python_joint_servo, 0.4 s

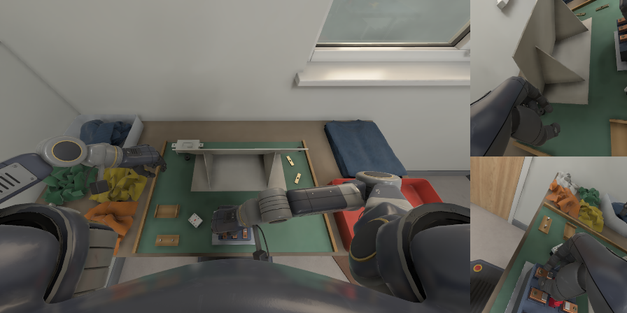R joints 42 50 -123 130 40 -56 15, 158 34 908, -14 4 -99, 7 100 3, 2, tips 15 34 124, 16 59 126, 7 44 65, -10 41 57, -22 41 52. L joints 96 95 -106 120 113 -44 -45, 340 266 987, 0 0 -100, -57 82 0, 9, tips 15 -29 125, 15 -64 126, 6 -43 74, -10 -41 66, -21 -39 60. Torso joints 626. Base. Head 0 58. Camera 101 1 1472, 53 0 -85, 0 -100 0
right.servo_j([0.735, 0.881, -2.139, 2.275, 0.692, -0.977, 0.260])
right.gripper.move(0.002)
right.move_thumb(0.015, 0.034, 0.124)
right.move_index(0.016, 0.059, 0.126)
right.move_middle(0.007, 0.044, 0.065)
right.move_ring(-0.010, 0.041, 0.057)
right.move_little(-0.022, 0.041, 0.052)
left.servo_j([1.672, 1.656, -1.850, 2.099, 1.965, -0.765, -0.786])
left.gripper.move(0.009)
left.move_thumb(0.015, -0.029, 0.125)
left.move_index(0.015, -0.064, 0.126)
left.move_middle(0.006, -0.043, 0.074)
left.move_ring(-0.010, -0.041, 0.066)
left.move_little(-0.021, -0.039, 0.060)
torso.move(0.626)
base.move(0.000, 0.000, 0.000)
head.move(-0.002, 1.014)

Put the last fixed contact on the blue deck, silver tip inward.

right.servo_j([0.746, 0.876, -2.162, 2.256, 0.676, -0.946, 0.251])
right.gripper.move(0.000)
right.move_thumb(0.016, 0.042, 0.122)
right.move_index(0.017, 0.051, 0.123)
right.move_middle(0.007, 0.044, 0.066)
right.move_ring(-0.010, 0.042, 0.057)
right.move_little(-0.021, 0.041, 0.053)
left.servo_j([1.671, 1.656, -1.850, 2.099, 1.965, -0.764, -0.786])
left.move_thumb(0.015, -0.030, 0.125)
